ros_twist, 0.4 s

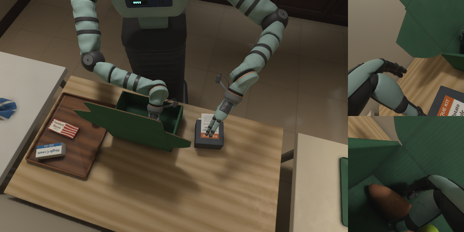R 534 0 42, 21 -7 -97, 93 -29 22, 53, tips 13 6 105, 18 72 105, 3 72 106. L 555 240 194, 22 -14 -97, -82 51 -26, 81, tips 13 10 103, 20 -89 104, 5 -89 105. Base. Camera 818 98 903, -39 -1 -92, 2 100 -2

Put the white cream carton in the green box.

right_twist: {linear: {x: -0.040, y: -0.023, z: 0.161}, angular: {x: -0.01, y: 0.03, z: 0.04}}
right_gripper: {position: 0.071}
right_thumb: {thumb_x: 0.000, thumb_y: -0.023, thumb_z: 0.000}
right_index: {index_x: 0.000, index_y: 0.026, index_z: 0.000}
right_middle: {middle_x: 0.000, middle_y: 0.023, middle_z: 0.000}
left_twist: {linear: {x: 0.000, y: 0.000, z: 0.000}, angular: {x: 0.00, y: 0.00, z: 0.00}}
left_gripper: {position: 0.081}
left_thumb: {thumb_x: 0.000, thumb_y: 0.000, thumb_z: 0.000}
left_index: {index_x: 0.000, index_y: 0.000, index_z: 0.000}
left_middle: {middle_x: 0.000, middle_y: 0.000, middle_z: 0.000}
cmd_vel: {linear: {x: 0.000, y: 0.000}, angular: {z: 0.000}}
